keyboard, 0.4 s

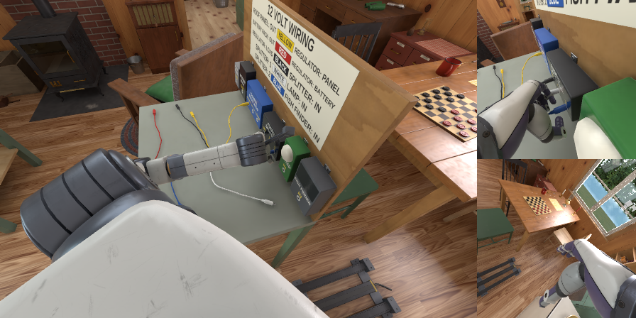R 615 57 -140, 0 100 0, 69 0 72, 96, tips 15 -12 123, 21 106 124, 4 106 125, -13 107 122, -28 104 102. L 103 539 445, 43 89 12, 26 0 -97, 17, tips 17 -23 106, 17 -67 107, 7 -44 69, -10 -41 61, -22 -40 55. Base. Head 44 52. Camera 616, 0 79 62, 100 0 0

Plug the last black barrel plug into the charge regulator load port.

L> a26 r29 q5 z2 thumb 0 3 0 index 0 -4 0 middle 0 1 3 ring 0 -1 4 little -1 0 2
